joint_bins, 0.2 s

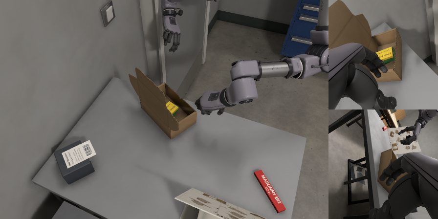R joints 7 -2 94 49 -83 -106, 481 -106 117, 43 23 -87, -18 97 17, 58, tips 15 11 124, 24 83 125, 5 83 125, -11 40 66, -27 38 60. L joints 3 32 98 61 -74 -38, 455 354 149, -7 -9 -99, -73 68 -1, 50, tips 15 -15 124, 23 -80 125, 5 -79 125, -11 -40 66, -27 -37 59. Torso joints 690. Base. Camera 785 962 1012, -14 -61 -78, -96 29 -5

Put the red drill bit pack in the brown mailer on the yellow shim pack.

128 128 128 128 128 128 154 128 128 128 128 128 128 128 128 128 128 128 128 128 128 128 111 154 126 148 152 139 135 128 128 128 128 128 128 128 128 128 128 128 128 128 128 128 128 128 128 128
